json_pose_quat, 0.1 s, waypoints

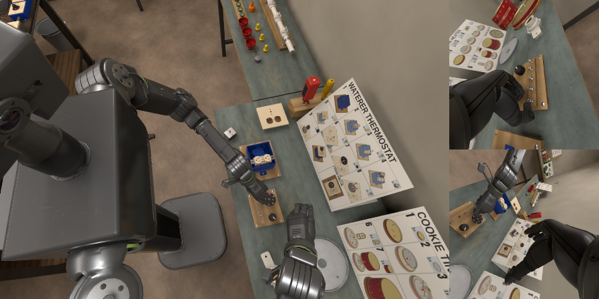R 464 -170 314, 50 -4 -87, 9 100 0, 81, tips 13 -10 103, 18 89 104, 3 90 105, -11 90 102, -24 88 86. L 402 -6 29, 11 6 -99, -50 86 0, 10, tips 14 -24 91, 15 -55 91, 5 -37 62, -8 -34 56, -18 -32 50. Base. Camera 289 -184 953, 3 40 -92, 98 -20 -6
{"right": {"position": [0.464, -0.170, 0.314], "rotation": [0.258, 0.041, 0.965, -0.012], "gripper": 0.081, "thumb": [0.013, -0.010, 0.103], "index": [0.018, 0.089, 0.104], "middle": [0.003, 0.090, 0.105], "ring": [-0.011, 0.090, 0.102], "little": [-0.024, 0.088, 0.086]}, "left": {"position": [0.402, -0.006, 0.029], "rotation": [0.060, -0.260, 0.964, 0.016], "gripper": 0.010, "thumb": [0.014, -0.024, 0.091], "index": [0.015, -0.055, 0.091], "middle": [0.005, -0.037, 0.062], "ring": [-0.008, -0.034, 0.056], "little": [-0.018, -0.032, 0.050]}, "base": [0.000, 0.000, 0.000]}

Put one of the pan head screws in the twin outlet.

{"right": {"rotation": [0.262, 0.043, 0.964, -0.010]}, "left": {"position": [0.402, -0.005, 0.019], "rotation": [0.060, -0.259, 0.964, 0.013], "thumb": [0.014, -0.023, 0.090], "index": [0.014, -0.055, 0.092], "middle": [0.005, -0.036, 0.062], "ring": [-0.009, -0.034, 0.055], "little": [-0.018, -0.032, 0.051]}}
